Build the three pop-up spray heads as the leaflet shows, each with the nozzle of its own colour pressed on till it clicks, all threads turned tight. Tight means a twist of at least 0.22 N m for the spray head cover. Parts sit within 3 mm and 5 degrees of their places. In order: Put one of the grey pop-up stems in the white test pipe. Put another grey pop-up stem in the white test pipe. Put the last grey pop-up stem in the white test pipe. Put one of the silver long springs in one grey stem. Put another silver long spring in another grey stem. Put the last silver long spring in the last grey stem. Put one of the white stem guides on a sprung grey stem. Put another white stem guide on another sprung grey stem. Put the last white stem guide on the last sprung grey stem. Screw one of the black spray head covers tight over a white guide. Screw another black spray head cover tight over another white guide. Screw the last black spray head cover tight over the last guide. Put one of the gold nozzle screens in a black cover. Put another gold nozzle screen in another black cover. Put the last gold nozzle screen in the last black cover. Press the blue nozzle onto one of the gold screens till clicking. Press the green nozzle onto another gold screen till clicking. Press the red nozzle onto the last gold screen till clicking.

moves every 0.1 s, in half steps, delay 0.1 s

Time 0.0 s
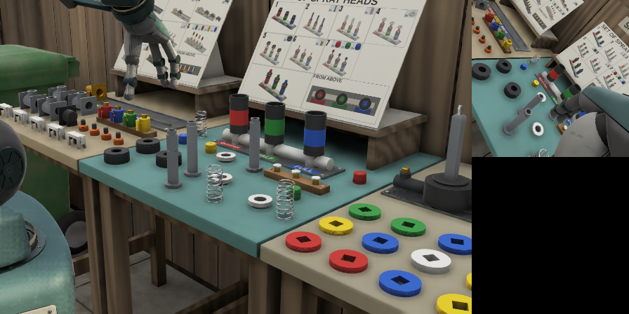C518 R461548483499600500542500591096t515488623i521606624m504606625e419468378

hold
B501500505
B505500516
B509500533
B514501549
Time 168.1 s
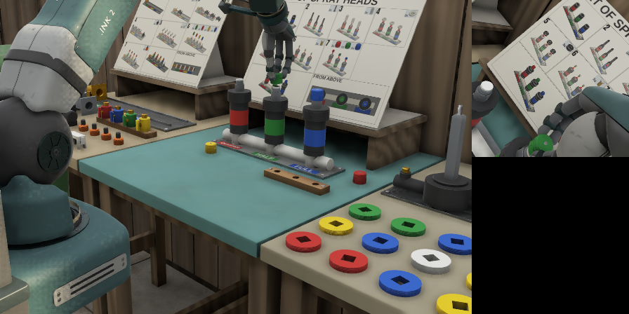C518 R519555560500600500552500585018t516529624i524563626m506563624e463487458

R501500498504504501500t501515496i498491497
R501500498503506503500
R501500498503506503500t501516495i498490497
R501500498503504503500
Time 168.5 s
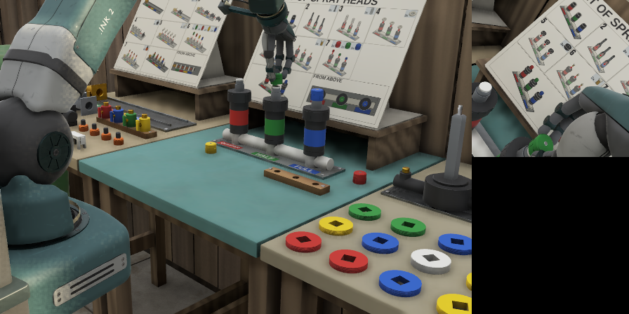C518 R519555559499600502554499584018t516529624i524563626m506563624e463486458

R501500498503504503500
R501500498503504503500
R501502498503504503500
R501502498503504503500
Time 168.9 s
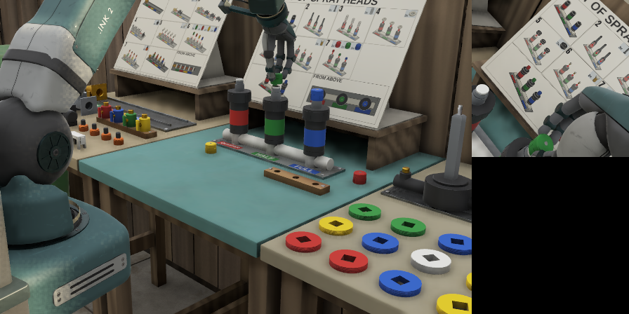C518 R519555559497600504557498582018t516530624i524563626m506563624e463486457

R500500500503504503500
R500500500
R500506500502502501500
R501512498
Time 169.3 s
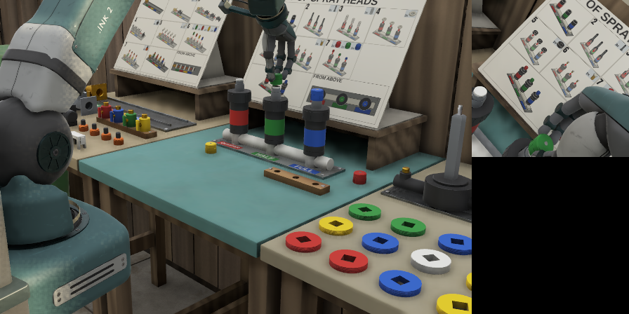C518 R519555559496600506559497580018t516530624i524563626m506563624e462485457

R501514498
R500512500
R500508500
hold
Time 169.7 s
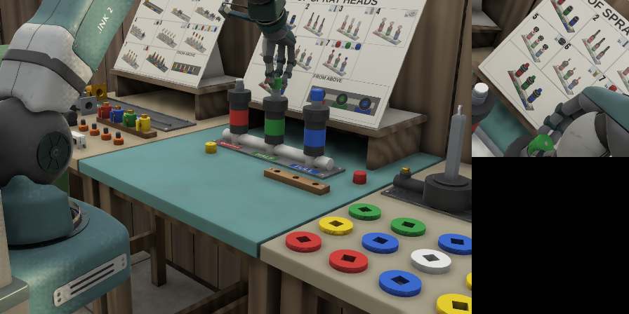C518 R519558559496600507560497580018t516530624i524563626m506563624e463486457

hold
Rt502520494i498487496m500493498
R500504500t504533486i497481492m500487494
R500508500t505542478i496475489m500482491
R500512500
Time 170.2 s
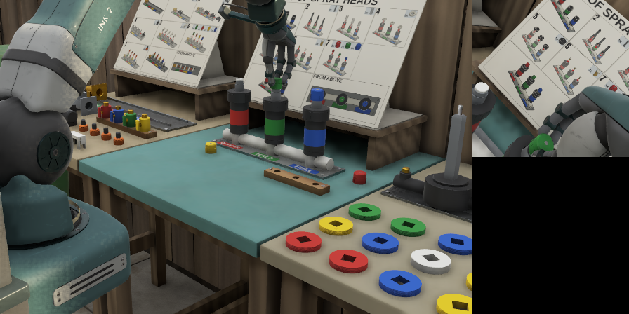C518 R519558559496600507560497580017t516530624i524562626m506562624e463486457

R501516498t506542478i495475489m499481491
R501518498
R498524499
R498530499
